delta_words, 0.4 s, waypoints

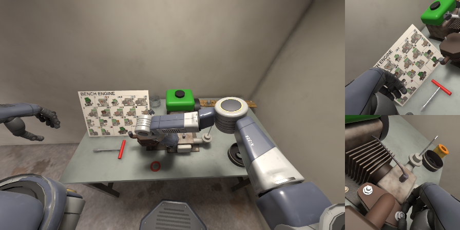R -19 566 314, -11 99 5, 98 10 17, 1, tips 16 34 105, 18 58 107, 6 43 68, -10 40 60, -21 39 55. L -412 314 219, 1 100 0, -25 0 -97, 35, tips 15 -22 124, 21 -72 126, 4 -72 125, -13 -73 121, -28 -74 110. Base. Head 5 47. Camera 675, 0 73 68, 100 0 0

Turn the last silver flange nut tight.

R right 2 down 1 away 2 tipaway 2 ccw 27 tipright 5 open 3t500498500i500503500m500500502r500500502l500500501 L right 0t500500501i500500500m500500500r500500500l499501500 B500500500
